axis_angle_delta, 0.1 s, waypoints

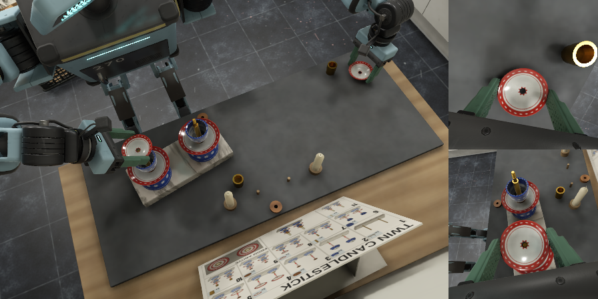R 460 -39 213, -11 64 -76, 98 18 1, 68. L 382 646 30, 3 -17 -99, -98 -17 0, 70. Base. Camera 886 70 916, -43 9 -90, 37 92 -8

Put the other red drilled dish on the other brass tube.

right position: 0.0 0.0 -0.4; rotation: -0.83 0.00 -0.55 0.5; gripper: 5.8
left position: 0.0 0.0 0.0; rotation: 0.75 -0.24 0.61 0.3; gripper: 6.1
base: 0.0 0.0 0.0
